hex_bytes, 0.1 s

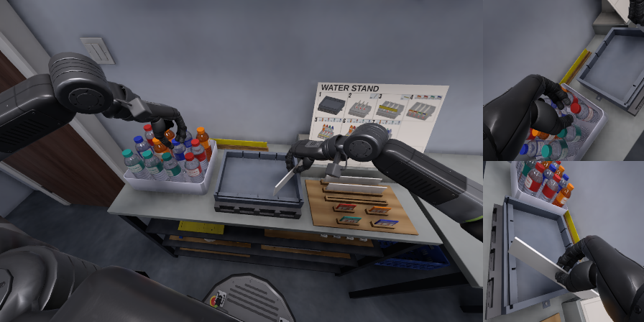R 168 430 353, -9 99 8, -74 -12 66, 0, tips 15 39 124, 23 54 125, 6 53 125, -11 42 56, -22 42 51. L -193 306 355, 0 100 0, -51 0 -86, 16, tips 15 -31 125, 24 -62 125, 6 -62 125, -10 -40 66, -21 -39 60. Base. Head 19 45. Camera 587, -1 74 67, 100 2 0

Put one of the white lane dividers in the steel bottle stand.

85291F82980D82C6D2FFF8008008008008008008008008008008008008008008007FC7FF802800800800D4A800800800800800800800800800800800800800800800800800800800800
